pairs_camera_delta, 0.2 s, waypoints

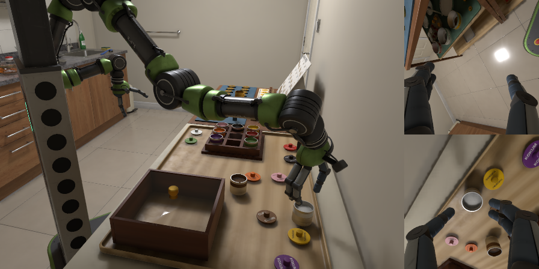R 262 147 715, 0 92 40, -85 21 -48, 61, tips 0 -40 145, 12 39 146, -12 38 146. L -354 -158 1497, 46 63 62, -69 70 -20, 126, tips 0 75 145, 12 -74 147, -12 -74 147. Base. Camera 510, 1 -92 -40

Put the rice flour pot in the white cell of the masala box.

R: position x=+0 y=+11 z=+5 grip=-9 thumb thumb_x=+0 thumb_y=+7 thumb_z=+0 index index_x=+0 index_y=-5 index_z=+0 middle middle_x=+0 middle_y=-5 middle_z=+0 | L: position x=+0 y=+0 z=+0 | base forward=+0 left=+0 turn_left=+0.0
